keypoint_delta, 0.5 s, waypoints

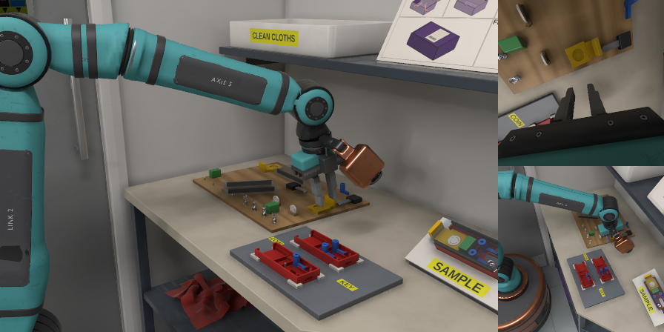R 164 415 1052, 20 97 13, 87 -24 43, 25. Camera 482, -1 31 95, 100 2 0

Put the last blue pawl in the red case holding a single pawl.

R533505613525490554529491484
